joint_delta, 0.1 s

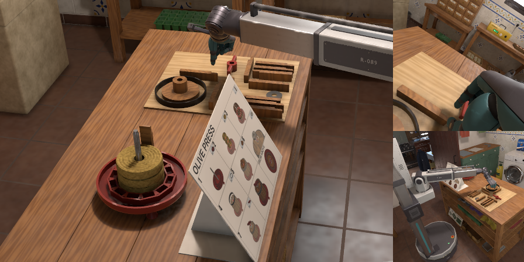R joints 24 85 228 -33 -65 78, 740 -399 100, 16 1 -99, -1 -100 -1, 4, tips 15 31 122, 16 64 122, 6 36 87, -9 31 78, -19 32 70. Torso joints 712. Base. Camera 286 1400 1137, 23 -78 -58, -97 -25 -5

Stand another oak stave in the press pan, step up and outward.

R506479505492523510499t500500500i500500500m500500500r500500500l500500500 B500500500
